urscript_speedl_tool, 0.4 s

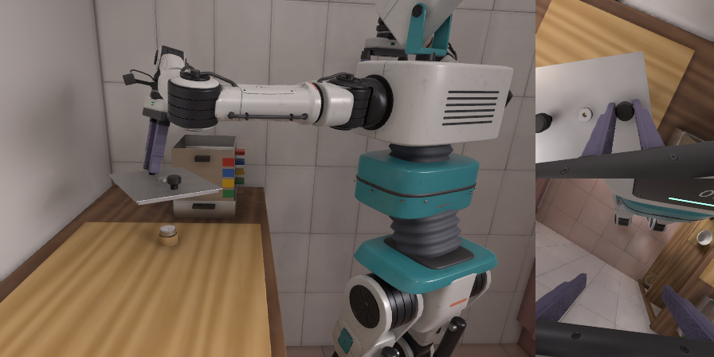R 348 68 1094, 0 100 0, -89 0 -46, 128. L -280 241 829, -18 97 -17, -60 3 80, 29. Base. Camera 460, 1 30 95, 100 -4 0

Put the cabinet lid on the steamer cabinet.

speedl(in_tool([0.000, 0.000, 0.000, 0.00, 0.00, 0.00]), a=5) # right
rq_move(0) # right
speedl(in_tool([-0.127, 0.132, -0.211, -0.10, 0.02, 0.43]), a=5) # left
rq_move(254) # left
set_base([0.000, 0.000, 0.000])
